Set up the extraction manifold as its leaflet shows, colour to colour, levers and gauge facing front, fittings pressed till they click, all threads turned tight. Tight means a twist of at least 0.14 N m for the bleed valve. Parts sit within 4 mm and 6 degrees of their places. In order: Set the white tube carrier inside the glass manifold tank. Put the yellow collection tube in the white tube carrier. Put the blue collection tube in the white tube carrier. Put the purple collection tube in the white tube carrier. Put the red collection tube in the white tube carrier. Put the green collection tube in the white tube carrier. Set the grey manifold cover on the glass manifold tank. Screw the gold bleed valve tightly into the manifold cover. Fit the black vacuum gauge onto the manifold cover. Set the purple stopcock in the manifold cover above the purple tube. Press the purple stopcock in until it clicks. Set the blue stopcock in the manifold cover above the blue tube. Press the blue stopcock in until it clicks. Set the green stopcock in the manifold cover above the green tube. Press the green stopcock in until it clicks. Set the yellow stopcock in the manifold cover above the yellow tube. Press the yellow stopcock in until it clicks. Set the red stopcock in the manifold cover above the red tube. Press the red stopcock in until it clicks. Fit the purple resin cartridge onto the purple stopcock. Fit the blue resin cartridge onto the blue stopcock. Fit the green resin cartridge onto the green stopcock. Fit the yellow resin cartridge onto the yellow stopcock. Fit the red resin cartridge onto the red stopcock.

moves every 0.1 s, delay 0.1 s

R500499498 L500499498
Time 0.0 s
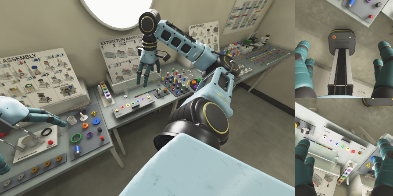C545 R501576365500600500447500415112t519434631i519566631m481566631r481434631e565554338 L425568282500600500553500585112t519566631i519434631m481434631r481566631e405526209 E441545

R500497498 L500497498
R500491498e499491500 L500491498e500492501
R501482499e500482500 L501482498e500483501
R501472499e499474500 L501473498e501474501
R501465498e498470502 L501466498e502470502
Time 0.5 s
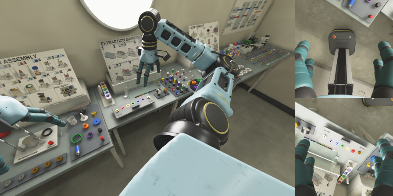C545 R501576364500600500447500415112t519434631i519566631m481566631r481434631e565554338 L425568282500600500553500585112t519566631i519434631m481434631r481566631e405526209 E441545

R500466498e498470502 L500466498e502470502
R500469498e498471501 L500469499e501472502
R500470498e499472501 L500471499e501472501
R500472499e499473500 L500473499e500473501
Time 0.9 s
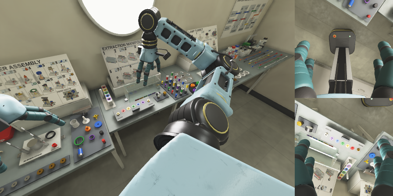C545 R501575365500600500447500415112t519434631i519566631m481566631r481434631e565554338 L425566282500600500553500585112t519566631i519434631m481434631r481566631e406526209 E441545

R501472498e500472500 L501473498e500472501
R501475498e501472499 L501475498e499473501
R501481498e502476499 L501481498e499478501
hold
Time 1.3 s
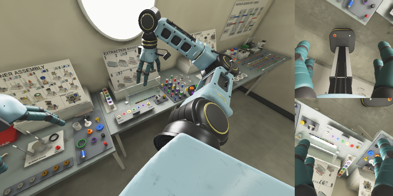C545 R501575364500600500447500415112t519434631i519566631m481566631r481434631e565554338 L425567282500600500553500585112t519566631i519434631m481434631r481566631e406526209 E441545

hold
hold
hold
hold
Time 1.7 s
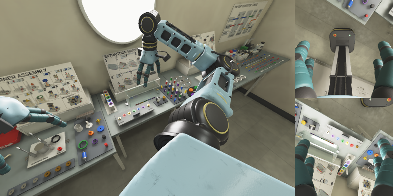C545 R501577365500600500447500415112t519434631i519566631m481566631r481434631e565554338 L425569282500600500553500585112t519566631i519434631m481434631r481566631e405526209 E441545

hold
B501498498
B505493492
B511485483
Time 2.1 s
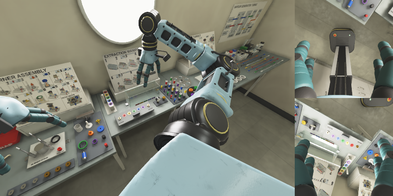C545 R501576365500600500447500415112t519434631i519566631m481566631r481434631e565554338 L425568282500600500553500585112t519566631i519434631m481434631r481566631e405526209 E441545

B517476472
B523468463
B528461454
B532454448
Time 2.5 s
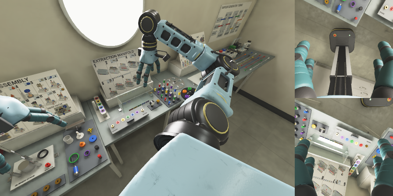C544 R501576365500600500447500415112t519434631i519566631m481566631r481434631e564554338 L425568283500600500553500585112t519566631i519434631m481434631r481566631e406527207 E441545

B534449442
B536446438
B537444435
B538442435
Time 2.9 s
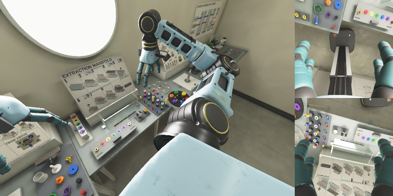C545 R502576365500600500447500415112t519434631i519566631m481566631r481434631e563554336 L426569282500600500553500585112t519566631i519434631m481434631r481566631e407526203 E441545

B538443435
B537445437
B534449441
B531454447
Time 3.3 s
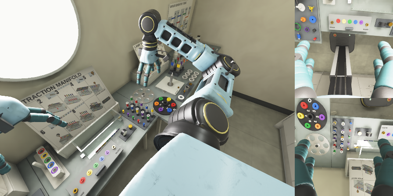C545 R502577364500600500447500415112t519434631i519566631m481566631r481434631e564554335 L426569282500600499553500585112t519566631i519434631m481434631r481566631e407526203 E441545

B528460454
B523467462
B518474471
B512483480
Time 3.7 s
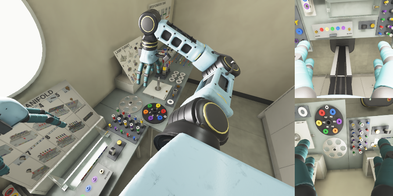C545 R502577364500600500447500415112t519434631i519566631m481566631r481434631e564554335 L425568281500600499553500585112t519566631i519434631m481434631r481566631e405526204 E441545

B506492490
hold
hold
hold
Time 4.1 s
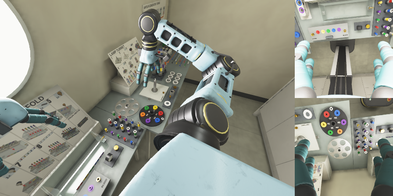C545 R501576364500600500447500415112t519434631i519566631m481566631r481434631e565554337 L425568281500600500553500585112t519566631i519434631m481434631r481566631e405526208 E441545

hold
hold
E504501
E522504
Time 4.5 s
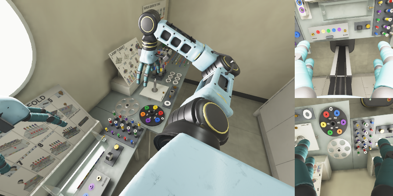C545 R501576365500600500447500415112t519434631i519566631m481566631r481434631e565554338 L425568282500600500553500585112t519566631i519434631m481434631r481566631e406526210 E441545

E552509
E587515
E617521
E634524
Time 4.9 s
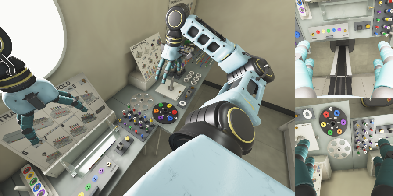C547 R532575361500600500429500430112t519434631i519566631m481566631r481434631e588554320 L439568298500600500571500570112t519566631i519434631m481434631r481566631e403526232 E455548

E636524
E623522
E595517
E558511
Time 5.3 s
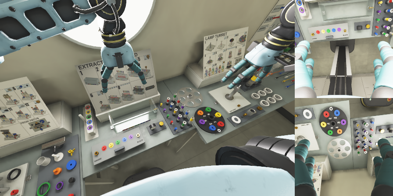C553 R596574324500600500403500478112t519434631i519566631m481566631r481434631e622552260 L484566321500600500597500522112t519566631i519434631m481434631r481566631e418524283 E487553

hold
hold
hold
hold
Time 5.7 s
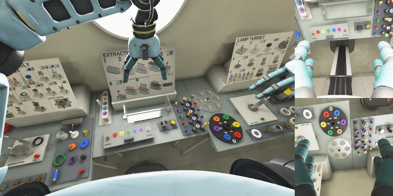C554 R608573310500600500400500492112t519434631i519566631m481566631r481434631e625551243 L497565322500600500600500508112t519566631i519434631m481434631r481566631e426523295 E495555

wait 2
L492503500500502500500t500494500i500506500m500506500r500494500
L485507503500504500500t500488500i500512500m500512500r500488500
L473518506500503500500t500488500i500512500m500512500r500488500
L463529507500500500500t500489500i500511500m500511500r500489500
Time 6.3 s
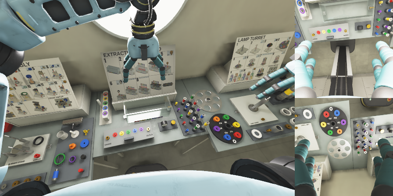C554 R608573310500600500400500492112t519434631i519566631m481566631r481434631e625551243 L495566323500600500600500506105t519560631i519439631m481439631r481561631e425524295 E495555

L454538508500493500500t500489500i500511500m500511500r500489500
L449542508500487500500t500489500i500511500m500511500r500489500
L447544507500480500500t500489500i500511500m500511500r500489500
L447543507500474500500t500489500i500511500m500511500r500489500
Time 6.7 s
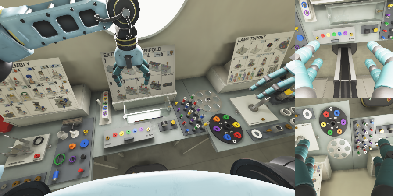C554 R608573310500600500400500492112t519434631i519566631m481566631r481434631e625551243 L483576326500600500599500511077t519546631i519453631m481453631r481547631e414529293 E495555

L447542507500469500500t500489500i500511500m500511500r500489500
L447541508500465500500t500488500i500511500m500511500r500489500
L447539510500462500500t500488500i500512500m500512500r500488500
L447538511500460501500t500494500i500512500m500512500r500488500
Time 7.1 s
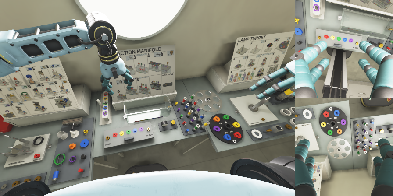C554 R609573310500600500400500492112t519434631i519566631m481566631r481434631e625551242 L469588328501600500593500536054t519534631i519464632m481464632r481537631e401536288 E495555

L447537513500458501500t500495500i500506500m500506500r500494500
L447537515500457501500t500499499i500502499m500502499e480511484
L448537518500457500500t500493499i500508498m500508498r500492498e483513486
L448537521501457500500t500499500i500502500m500502500r500497500e487513489
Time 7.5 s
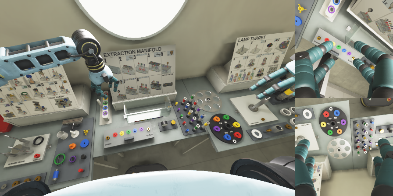C554 R609573310500600500400500492112t519434631i519566631m481566631r481434631e625551242 L451602333500600499565500576034t519524631i519474631m481474631r481526632e393541283 E495555

L449538524501458500500
L449539528501460501500r500501500
L453542532500465501500
L458545534500471501500
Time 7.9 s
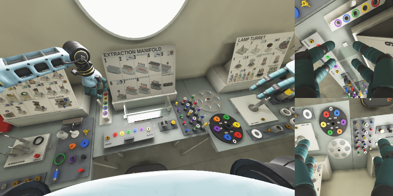C554 R609573310500600500400500492112t519434631i519566631m481566631r481434631e625551243 L435614341501600500525500597030t519523631i519477631m481477631r481522631e390545280 E495555

L468549531501480501500
L478551525
L488551516
L495548508
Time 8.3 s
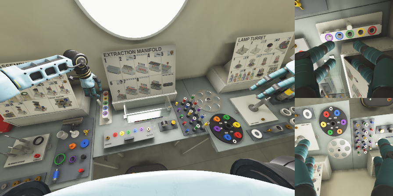C554 R609573310500600500400500492112t519434631i519566631m481566631r481434631e625551242 L424628351501600499499501600030t519523631i519477631m481477631r481523631e394552284 E495555

R499499498 L499539502501500500500
L501528500
L500516499
hold
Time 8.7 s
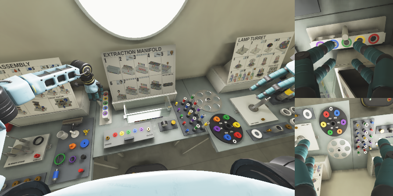C554 R609573310500600500400500492112t519434631i519566631m481566631r481434631e625551242 L423642353500600499497501600030t519523631i519477631m481477631r481523631e398559286 E495555

hold
hold
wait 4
L499499498
hold
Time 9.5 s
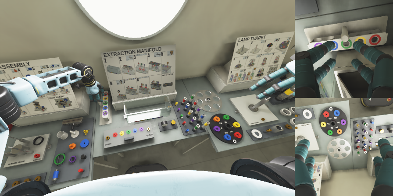C554 R609573310500600500400500492112t519434631i519566631m481566631r481434631e625551242 L423644353500600500498500600030t519523631i519477631m481477631r481523631e398560286 E495555

hold
hold
L498505500
L498511501
L498519501
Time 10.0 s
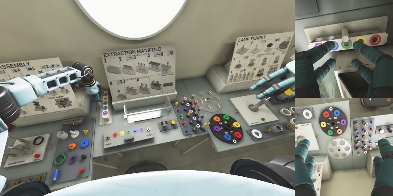C554 R609573310500600500400500492112t519434631i519566631m481566631r481434631e625551242 L423644353500600500498500600030t519523631i519477631m481477631r481523631e398560286 E495555

L498523500
L499522499
L499517499
hold
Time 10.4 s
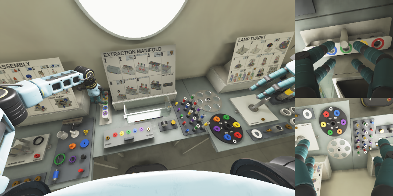C554 R609573310500600500400500492112t519434631i519566631m481566631r481434631e625551242 L423650354500600500498500600030t519523631i519477631m481477631r481523631e400563287 E495555

hold
hold
hold
hold
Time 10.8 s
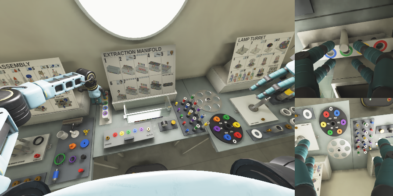C554 R609573310500600500400500492112t519434631i519566631m481566631r481434631e625551242 L422653354500600500498500600030t519523631i519477631m481477631r481523631e401564287 E495555

L500500499t500495500i500506500m500506500r500496500
hold
Lt500495500i500506500m500506500r500496500
Lt500495500i500506500m500506500r500496500
Lt500495500i500506500m500506500r500496500
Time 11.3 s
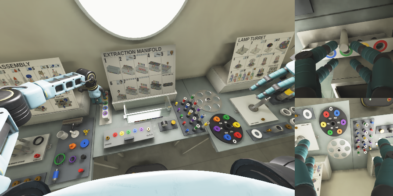C554 R609573310500600500400500492112t519434631i519566631m481566631r481434631e625551242 L423653354500600500498500600019t519518631i519482631m481482631r481519631e401565287 E495555

Lt500495500i500506500m500506500r500496500
Lt500499500i500503500m500506500r500496501
Li500501499m500506499r500496500
L499500498m500506499r500495500
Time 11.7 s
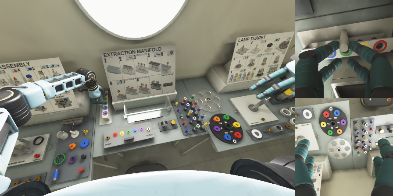C554 R609573310500600500400500492112t519434631i519566631m481566631r481434631e625551242 L423653354500600500498500600013t519515632i519486632m481489631r481514631e401565288 E495555

Lm500506500r500494500
hold
Lr500495500
Lt500498500m500501500
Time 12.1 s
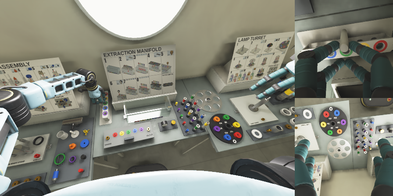C554 R609573310500600500400500492112t519434631i519566631m481566631r481434631e625551242 L423653353500600500498500600014t519515632i519485631m481495631r481510631e401565287 E495555

Lt500489496i500515494m500514493r500485493
Lt500480490i500529484m500528481r500473482
Lt500474485i500537475m500535472r500465473
hold
Li500537476m500534473r500467475
Lt500476487
hold
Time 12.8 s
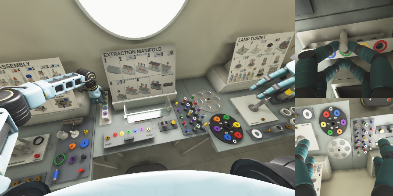C554 R609573310500600500400500492112t519434631i519566631m481566631r481434631e625551242 L423653353500600500498500600009t519512630i519487631m481497631r481506630e401565287 E495555

hold
L501498500
L502497500
L504496500
L505494500
L504489500
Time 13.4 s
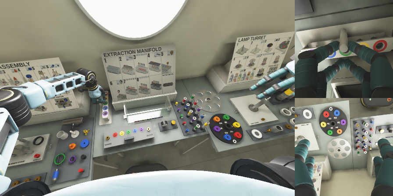C554 R609573310500600500400500492112t519434631i519566631m481566631r481434631e625551242 L423653354500600500498500600009t519512630i519487631m481497631r481506630e402564288 E495555

L502483499
L501472499
L500461498
L500452498e489475497
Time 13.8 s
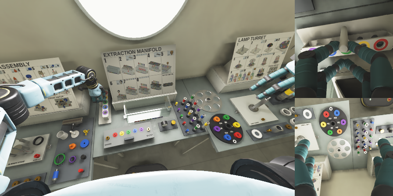C554 R609573309500600500400500492112t519434631i519566631m481566631r481434631e625551242 L424648354500600500498500600009t519512630i519487631m481497631r481506630e400562287 E495555

L499448498
L500451495500498500500
L501457491500495500500
L505464481500489500500
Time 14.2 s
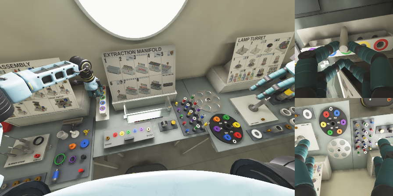C554 R609573309500600500400500492112t519434631i519566631m481566631r481434631e625551242 L424634354500600500497500600009t519512630i519487631m481497631r481506630e396555286 E495555

L510469472499483500500
L518473465499477501500
L525475462499473501500
L532476463499471501500
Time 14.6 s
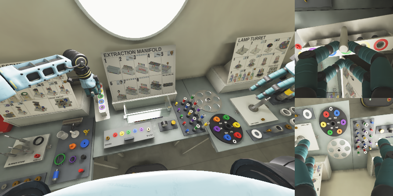C554 R609573309500600500400500492112t519434631i519566631m481566631r481434631e625551242 L427624347500600500482500598009t519512630i519487631m481497631r481506630e391550281 E495555

L538476467499470501500
L544477472498471501500
L547477478498471500500e514487513
L550478483498472500500
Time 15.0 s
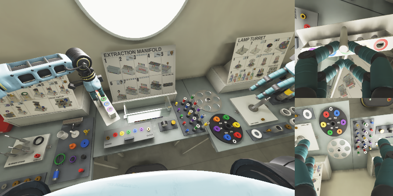C554 R609573310500600500400500492112t519434631i519566631m481566631r481434631e625551242 L438616337498600500453499588009t519512630i519487631m481497631r481506630e390546280 E495555

L552478488499473500500t500477487i500537475
L554479493499474501500
L555480497499475500500
L555482501499475500500
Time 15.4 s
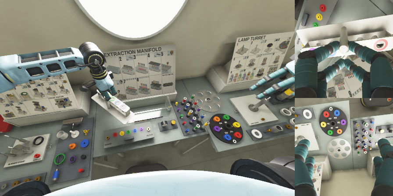C554 R609573310500600500400500492112t519434631i519566631m481566631r481434631e625551242 L454610332498600498429500571009t519512630i519487631m481497631r481506630e396542286 E495555

L555485504498475500500
L555487507499475500500
L555490510499474500500
L554494512499474500500
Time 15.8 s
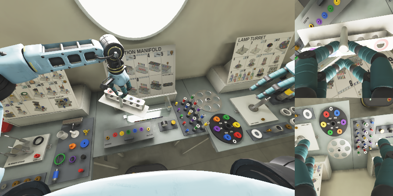C554 R608573310500600500400500492112t519434631i519566631m481566631r481434631e625551242 L471605334498600495413501549009t519512630i519487631m481497631r481506630e409540293 E495555

L553499514499473499500
L551506515500473499500
L547513515500474499500
L538520514500477499500
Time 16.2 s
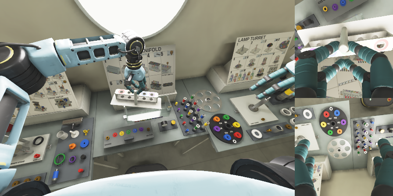C554 R608573310500600500400500492112t519434631i519566631m481566631r481434631e625551242 L488604338499600493402501522009t519512630i519487631m481497631r481506630e425541299 E495555

L528525511500481499500
L517526507500487500500
L508523503
L502516501501497500500
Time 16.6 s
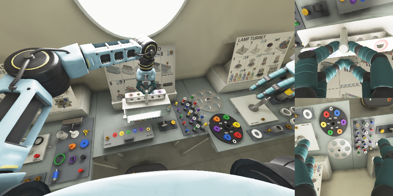C554 R608573309500600500400500492112t519434631i519566631m481566631r481434631e624551242 L499611342501600492400501500009t519512630i519487631m481497631r481506630e436546300 E495555

hold
hold
hold
hold
